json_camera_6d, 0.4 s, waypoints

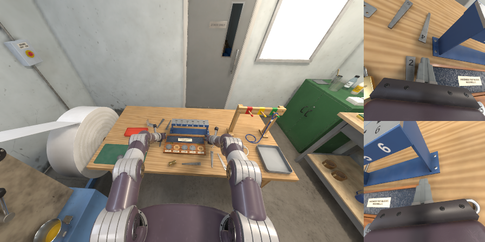R 212 137 1063, -21 -4 98, 97 15 21, 0. L -153 122 1078, 30 -2 95, 95 -7 -30, 0. Base. Camera 1703, 0 -73 -69
{"right": {"position": [0.212, 0.137, 1.063], "rotation": [0.158, -0.987, -0.007, 0.965, 0.153, 0.212], "gripper": 0.000}, "left": {"position": [-0.153, 0.122, 1.078], "rotation": [-0.069, -0.998, 0.004, 0.951, -0.067, -0.301], "gripper": 0.000}, "base": [0.000, 0.000, 0.000]}

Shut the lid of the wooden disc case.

{"right": {"position": [0.210, 0.134, 1.060], "rotation": [0.152, -0.988, -0.005, 0.964, 0.147, 0.223], "gripper": 0.000}, "left": {"position": [-0.150, 0.118, 1.076], "rotation": [-0.064, -0.998, -0.004, 0.950, -0.060, -0.305], "gripper": 0.000}, "base": [0.000, 0.000, -0.001]}
